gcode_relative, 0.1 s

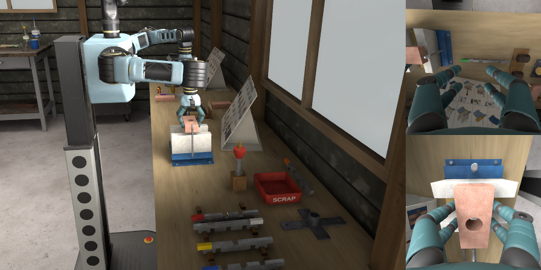R 356 -14 151, 0 0 -100, -100 -1 0, 50, tips 19 -32 130, 19 34 131, -19 34 131, -19 -32 131. L 361 239 277, 0 0 -100, -3 100 0, 41, tips 19 29 131, 19 -29 131, -19 -29 131, -19 28 131. Base. Camera 202 -1455 677, 13 92 -37, 99 -14 0

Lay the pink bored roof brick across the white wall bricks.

T1 G91 G1 X0.6 Y-0.1 Z-1.8 A0.0 B0.0 C0.0 S35.2
T2 G91 G1 X0.0 Y0.0 Z0.0 A0.0 B0.0 C0.0 S41.7
